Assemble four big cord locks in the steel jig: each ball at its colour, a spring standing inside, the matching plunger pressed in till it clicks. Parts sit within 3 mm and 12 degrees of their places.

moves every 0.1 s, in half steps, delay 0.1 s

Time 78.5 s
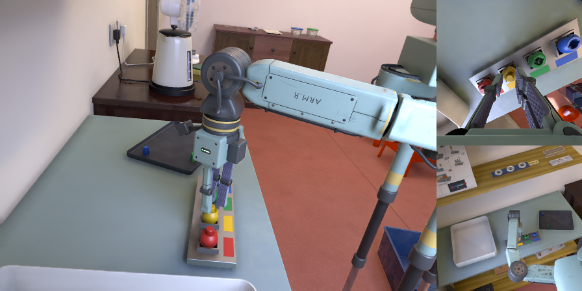C525 R507587381500600500549500587025e594534360

R496482528
R492492553498504501500
R486498580500506500500
R483500598500508500500
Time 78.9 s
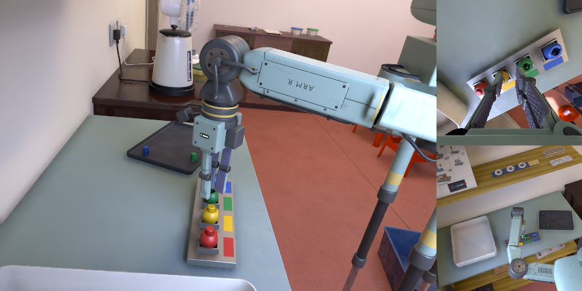C525 R506583390500600500552500586025e592532361

R480502613500510500500
R481500614500508500500
R481500614500508500500
R481500614500510500500
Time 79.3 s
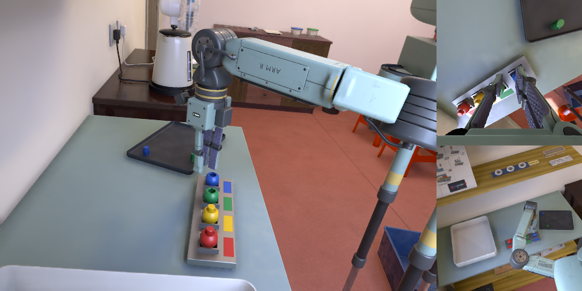C525 R501584414500600499557501582025e580530366

R481504614503510501500
R481508610503508501500
R483518594500506500500
R487530573500506500500
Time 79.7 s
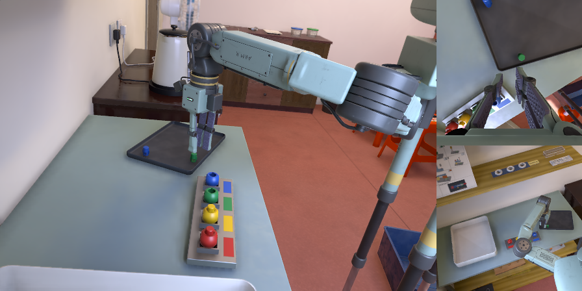C525 R496586440500600499563501578025e562528378

R493532544
R498526520
R499514507
hold
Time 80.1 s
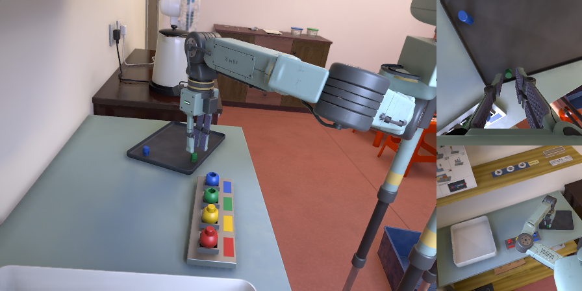C525 R495591446500600500564500577025e558530381

hold
R501500497
R500504496
R498508496
